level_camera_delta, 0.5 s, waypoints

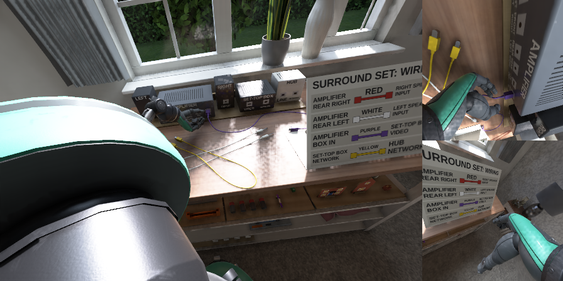R 393 259 178, 0 100 0, 78 0 63, 96, tips 15 -12 123, 21 106 124, 4 106 125, -13 107 122, -28 104 102. L -96 441 606, 80 16 57, 13 -99 10, 23, tips 14 -28 124, 23 -66 125, 6 -66 125, -10 -41 63, -21 -39 57. Base. Head 52 40. Camera 517, -8 70 71, 99 12 0

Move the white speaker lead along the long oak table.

R500500500 L501478501500500500507t501504500i500497500m500497500r500500503l500500502 B500500500
